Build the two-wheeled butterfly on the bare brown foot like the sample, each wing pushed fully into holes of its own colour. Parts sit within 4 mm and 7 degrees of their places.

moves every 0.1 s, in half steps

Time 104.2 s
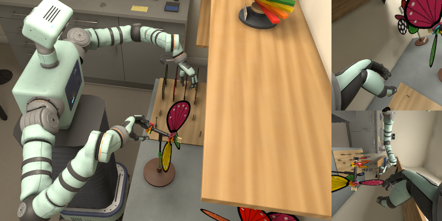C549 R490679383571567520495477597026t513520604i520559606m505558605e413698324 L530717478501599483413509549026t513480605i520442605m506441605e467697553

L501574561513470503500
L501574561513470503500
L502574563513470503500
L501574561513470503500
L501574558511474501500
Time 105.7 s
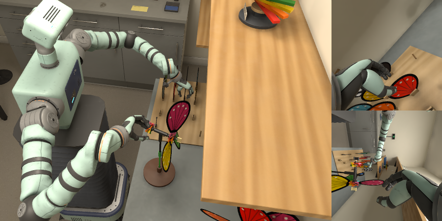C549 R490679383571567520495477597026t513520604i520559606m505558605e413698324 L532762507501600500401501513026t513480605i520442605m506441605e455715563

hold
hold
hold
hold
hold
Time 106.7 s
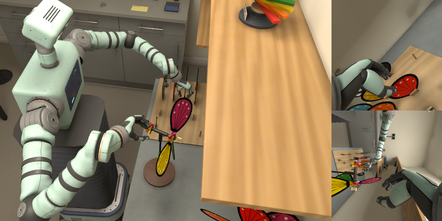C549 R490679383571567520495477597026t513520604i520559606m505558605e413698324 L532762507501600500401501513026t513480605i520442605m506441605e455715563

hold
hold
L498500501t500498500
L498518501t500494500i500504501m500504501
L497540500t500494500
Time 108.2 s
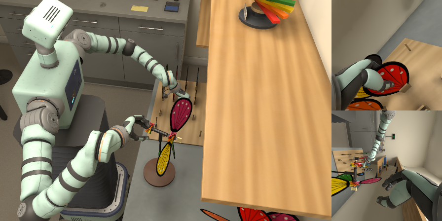C549 R490679383571567520495477597026t513520604i520559606m505558605e413698324 L532782507501600500401501513000t513466605i520456606m505456605e453724559

Lt510453455i491530480m497525480
Lt510453456i490531480
hold
hold
Li489531479
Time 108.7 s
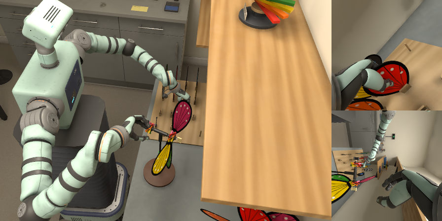C549 R490679383571567520495477597026t513520604i520559606m505558605e413698324 L532782507501600499401501513000t513465604i521456606m505456604e453725559

hold
hold
hold
hold
hold
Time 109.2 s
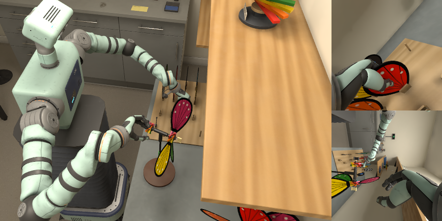C549 R490679383571567520495477597026t513520604i520559606m505558605e413698324 L532782507501600499401501512000t513465604i521456606m505456604e453725559

hold
hold
hold
L497496500500500500500
hold
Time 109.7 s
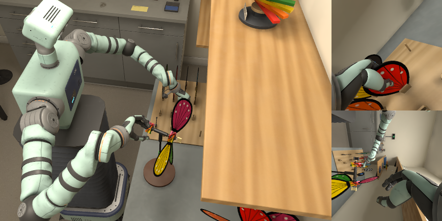C549 R490679383571567520495477597026t513520604i520559606m505558605e413698324 L532782507502600499401502512000t513465604i521456606m505456604e453725559

hold
hold
hold
L497480503
L497462503
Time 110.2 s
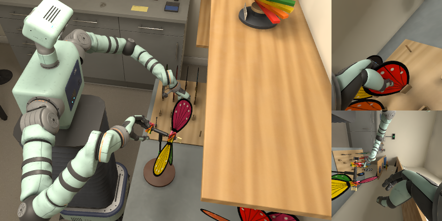C549 R490679383571567520495477597026t513520604i520559606m505558605e413698324 L532779507502600499401502512000t513465604i521457606m505456604e453724559

L497448503
L498434501
L498416501
L498402501
L498394501
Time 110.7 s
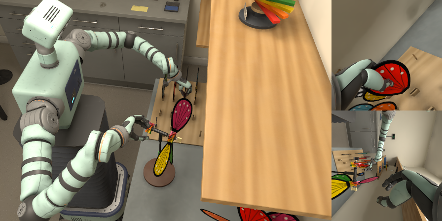C549 R490679383571567520495477597026t513520604i520559606m505558605e413698324 L532758507502600500401502512000t513465604i521457606m505456605e455715563

L499394498
L496394495
L494394489500504500500m497525482
L489400478500508500500
L483404467497510500500
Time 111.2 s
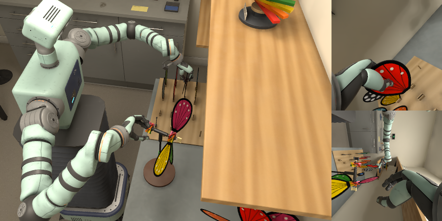C549 R490679383571567520495477597026t513520604i520559606m505558605e413698324 L531730503502600499401502516000t513465604i521457606m505456605e459701564

L478410454497514500500
L475420441497518500500
L470430429497520500500
L465440423497522500500
L464448418497524500500
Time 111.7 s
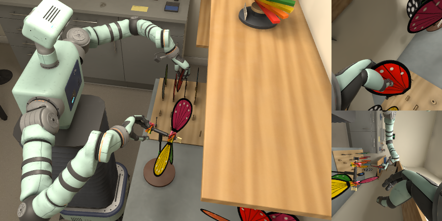C549 R490679383571567520495477597026t513520604i520559606m505558605e413698324 L523710484502600497406503534000t513465604i521457606m506455605e465690558

L463452417497526500500
L463454417496526501500t510454457i489531478m497526480
L463456417494526499500
L461454415496526498500
L461454415497526500500
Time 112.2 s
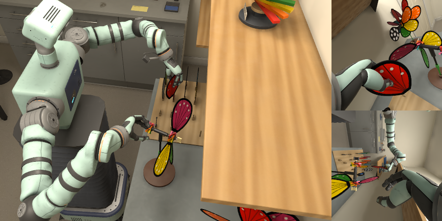C549 R490679383571567520495477597026t513520604i520559606m505558605e413698324 L513698460501600494417505556000t513465604i520457606m505456605e472684544

L463454414496526501500
L464454415494526499500
L463454417496526498500
L461454418496526498500
L461454418494524499500
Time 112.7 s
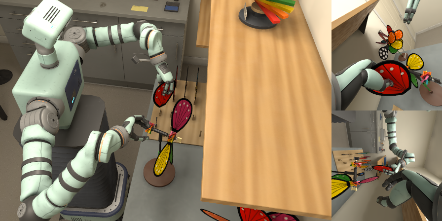C549 R490679383571567520495477597026t513520604i520559606m505558605e413698324 L504687438500600491432506573000t513465604i520457606m505456605e477676526

L466454417494524499500e505488421
L476462417496526498500e501492413
L489476421496524498500
L515500439496516498500
L541524461497510500500
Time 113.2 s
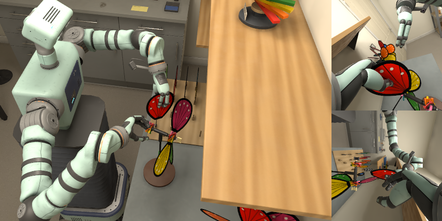C549 R490679382571567520495477597026t513520604i520559606m505558605e413698324 L502681415497599489450509586000t513465604i520457606m505456605e477674505

L552534481
L553538495
L544534500
L533524499
L517512502500500497500
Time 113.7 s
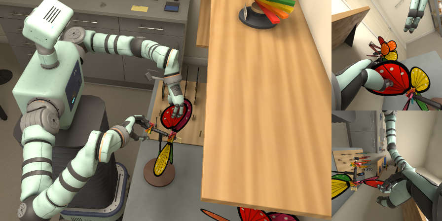C549 R490679383571567520495477597026t513520604i520559606m505558605e413698324 L514690412497599488451509587000t513465604i520457606m505456605e476679498

hold
L497498503499500498500
hold
L498496504
hold
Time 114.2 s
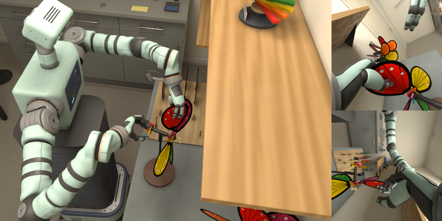C549 R490679383571567520495477597026t513520604i520559606m505558605e413698324 L514691412498599488452510587000t513465604i520457606m505456605e476680498

hold
hold
L497498500500494497500
L497500497502486496500
L495500497503484495500
L495500497503488495500
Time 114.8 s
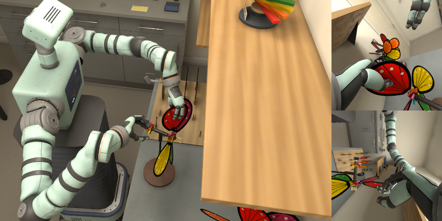C549 R490679383571567520495477597026t513520604i520559606m505558605e413698324 L514691411501599489445510583000t513465604i520457606m505456605e476679498

L497504500502492496500i489532477
L497508503
L498506504
L498500504
hold
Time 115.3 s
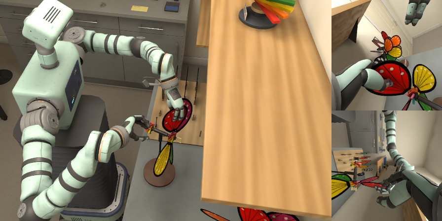C549 R490679383571567520495477597026t513520604i520559606m505558605e413698324 L514693411503599490442510581000t513465604i520457606m505456605e476680498

hold
hold
L496500501
L496502501
L497506503
L497508503
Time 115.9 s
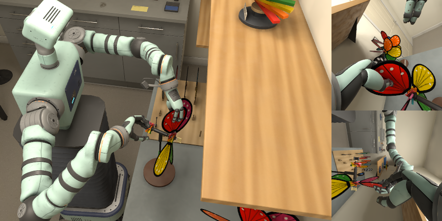C549 R490679383571567520495477597026t513520604i520559606m505558605e413698324 L514695410503599490442510581000t513465604i520457606m505456605e476680499

L497510503
L497510503
L495506504
hold
hold
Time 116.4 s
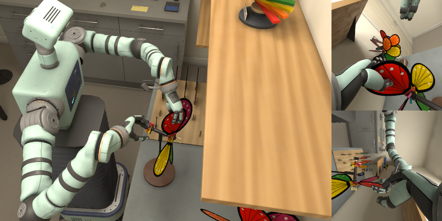C549 R490679383571567520495477597026t513520604i520559606m505558605e413698324 L514697411503599490442510581000t513465604i520457606m505456605e476682499

hold
L498502504
L498510504498502501500
L498514504
L500518503
L500518503
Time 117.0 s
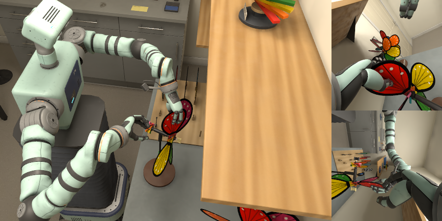C549 R489678383571567520495477597026t513520604i520559606m505558605e413698324 L514698411503599489443511581000t512465603i520457606m505455605e476683500

Lt511454456i490530480m497526479
L500506503498500501500
L501496507495498504500
L505496519485498507500
L508500529475500510500
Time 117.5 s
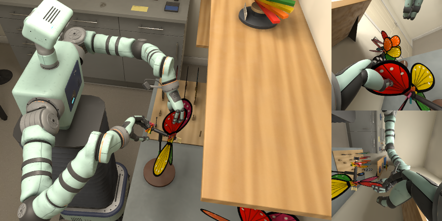C549 R490679382571567520495477597026t513520604i520559606m505558605e413698324 L515698412500599484442513580000t513465603i520457606m505455605e477685502

L509504536469500513500
L510506538467498514500
L512508537466498515500
L512512534466500515500
L511516532466500515500
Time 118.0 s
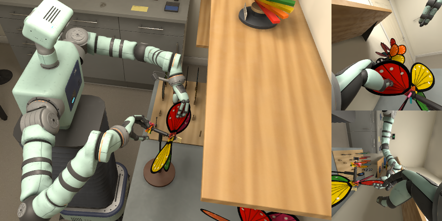C549 R490678383571567520495477597026t513520604i520559606m505558605e413698324 L518700420488588455438529573000t513465603i520457606m505455605e477700515

L509516534464498516500
L509520534464498516500
L510522531466500515500
L508524529466500515500
L507526528466498515500
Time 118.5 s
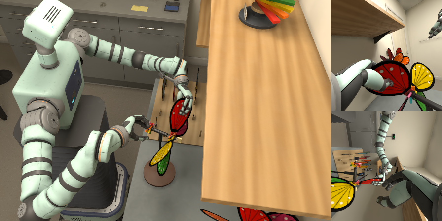C549 R490678383571567520495477597026t513520604i520559606m505558605e413698324 L521705428477566429432541561000t513465603i520457606m505455605e472718522

L506526523467498514500
L505526519470500514500
L503520516476500512500
L502514512482498507500
L498506507
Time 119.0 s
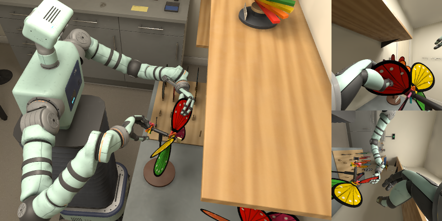C549 R490679383571567520495477597026t513520604i520559606m505558605e413698324 L523711432472544415427547549000t513465603i520457606m505455605e465731521

L498500504498500501500
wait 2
Lt507460471i492524487m498521486
L497496503t502484493i497509496m499508496
Lt500501500i500499500m500499500
Lt500501500
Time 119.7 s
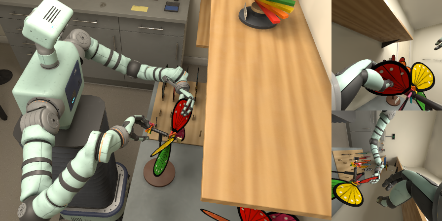C549 R490679383571567520495477597026t513520604i520559606m505558605e413698324 L523711432471543414426547548000t512466604i520456606m505454606e464731521

Lt501501500i500498500m500499500
Lt501501500i500498500m500498500
Lt501504499i500493499m500495499
Lt500511500i499489499m500489499
Lt500512500i499488499m500489499
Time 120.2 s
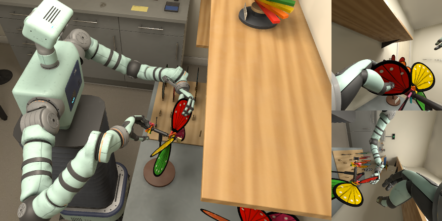C549 R490679383571567520495477597026t513520604i520559606m505558605e413698324 L523711432471543414426547548010t513472604i520449605m505448605e464731521

Li500492500m500493500
Lt500504500
hold
hold
L498496504
L498494507
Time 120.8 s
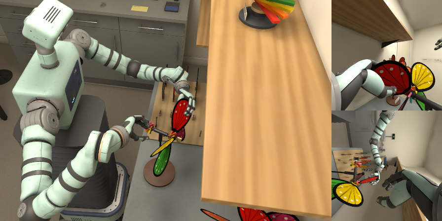C549 R490679383571567520495477597026t513520604i520559606m505558605e413698324 L523711432471543414426547548027t513480604i520441605m505441605e464731521

L502490512
L505486519
L510480531
L516474541
L519468549
